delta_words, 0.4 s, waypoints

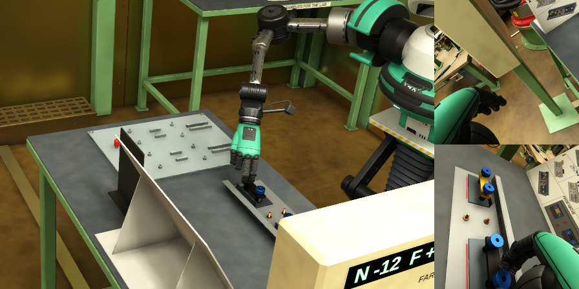R 189 976 1584, 0 100 1, -7 1 -100, 18, tips 13 30 124, 23 64 125, 6 61 124, -10 41 58, -22 41 52. L 700 789 1142, 0 100 0, 78 0 62, 96, tips 15 12 123, 21 -106 124, 4 -106 125, -13 -107 122, -28 -104 102. Base. Camera 1018, 5 49 87, 99 -11 0

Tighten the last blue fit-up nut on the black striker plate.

R right 2 near 2 cw 42 close 15t505514496i499494498m500497499r500501498l500501499 L right 0 B500500500
